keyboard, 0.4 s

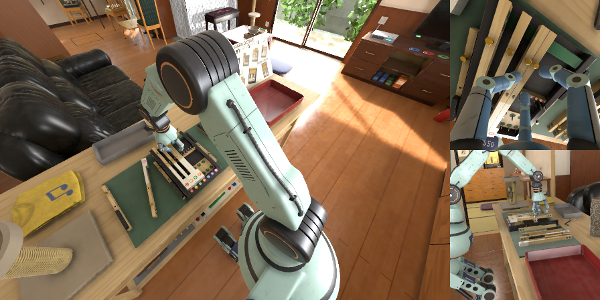R -258 597 435, -3 100 7, 72 -3 69, 40, tips 0 -15 146, 29 17 146, -30 18 147. Base. Camera 673, 0 82 57, 100 0 0

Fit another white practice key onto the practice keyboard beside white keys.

> d28 r22 w7 q9 x1
